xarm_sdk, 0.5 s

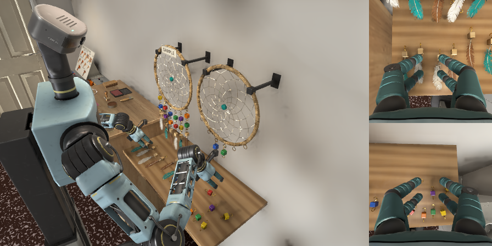R 500 -165 161, 54 3 -84, 17 -98 7, 33, tips 18 -25 131, 19 25 131, -19 25 131, -19 -25 131. L 348 286 98, 53 10 -84, 15 -99 -2, 29, tips 19 23 131, 19 -23 131, -19 -22 131, -19 22 131. Base. Camera 100 -715 874, 37 76 -54, 90 -44 -1
right.set_servo_cartesian([500.5, -165.1, 161.4, 175.0, -32.1, 12.4])
right.set_gripper_position(253)
right.move_thumb(18.5, -24.8, 131.5)
right.move_index(18.6, 24.8, 131.3)
right.move_middle(-18.6, 24.9, 130.8)
right.move_ring(-18.6, -24.9, 130.9)
left.set_servo_cartesian([348.3, 285.7, 98.4, -178.8, -32.6, 8.2])
left.set_gripper_position(219)
left.move_thumb(18.6, 22.5, 131.2)
left.move_index(18.6, -22.5, 131.3)
left.move_middle(-18.6, -22.5, 131.3)
left.move_ring(-18.6, 22.3, 131.3)
base.move(0.0, 0.0, 0.0)

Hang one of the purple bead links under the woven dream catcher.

right.set_servo_cartesian([478.2, -206.4, 83.9, 173.0, 8.2, 11.9])
right.set_gripper_position(252)
right.move_index(18.6, 24.7, 131.3)
right.move_middle(-18.6, 25.1, 130.8)
right.move_ring(-18.6, -25.1, 130.8)
left.set_gripper_position(222)
left.move_thumb(18.6, 22.5, 131.8)
left.move_index(18.6, -22.9, 131.3)
left.move_middle(-18.6, -22.9, 131.4)
left.move_ring(-18.6, 22.6, 131.3)
base.move(0.0, -0.1, 0.0)
